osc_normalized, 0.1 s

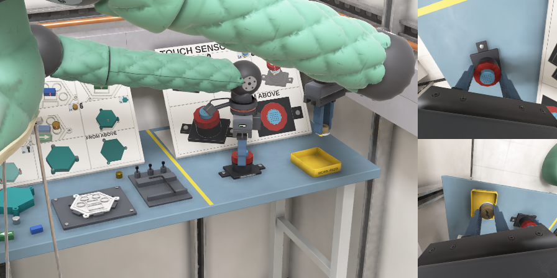R 872 -476 131, 0 0 -100, -90 44 0, 27. L 818 -284 47, 0 0 -100, 97 25 0, 54. Base. Camera -679 -692 798, 86 29 -41, 31 -95 -1

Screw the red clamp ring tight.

[0.000, 0.000, 0.000, 0.000, 0.000, 0.000, 0.60, 0.000, 0.000, 0.000, 0.001, 0.000, -0.325, 0.18, 0.000, 0.000, 0.000]
